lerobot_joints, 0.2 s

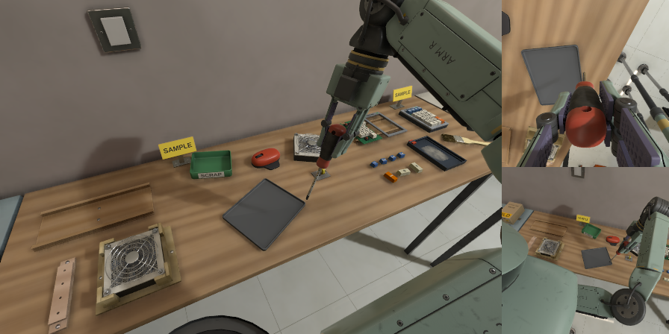R joints 97 110 -72 89 -55 112 70, 538 -321 236, -9 22 -97, -92 -39 0, 31. Torso joints 605. Base. Head -20 44. Camera 233 -28 539, 68 -25 -70, -34 -94 0
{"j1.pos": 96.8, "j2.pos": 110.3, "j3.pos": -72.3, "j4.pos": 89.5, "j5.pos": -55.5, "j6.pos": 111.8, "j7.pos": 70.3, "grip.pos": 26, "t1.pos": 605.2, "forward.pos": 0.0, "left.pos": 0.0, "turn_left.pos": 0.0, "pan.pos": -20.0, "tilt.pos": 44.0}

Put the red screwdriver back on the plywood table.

{"j1.pos": 95.4, "j2.pos": 109.5, "j3.pos": -75.2, "j4.pos": 82.7, "j5.pos": -58.0, "j6.pos": 112.2, "j7.pos": 68.5, "grip.pos": 22, "t1.pos": 605.1, "forward.pos": -0.2, "left.pos": 0.1, "turn_left.pos": 0.0, "pan.pos": -20.0, "tilt.pos": 44.0}
